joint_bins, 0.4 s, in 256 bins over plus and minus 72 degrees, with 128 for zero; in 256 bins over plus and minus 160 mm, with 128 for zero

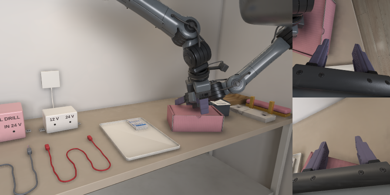R joints 64 18 -125 79 23 -47 -71, 596 -15 78, 84 26 -47, 19 -96 -20, 61. L joints 88 29 -125 127 -36 -38 -116, 338 39 149, 27 -34 -90, -91 21 -36, 54. Torso joints 669. Base. Camera -339 464 380, 92 -29 -26, -29 -96 3

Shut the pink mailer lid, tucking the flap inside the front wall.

131 137 143 142 108 126 136 157 127 126 135 122 115 129 160 100 128 128 128 128
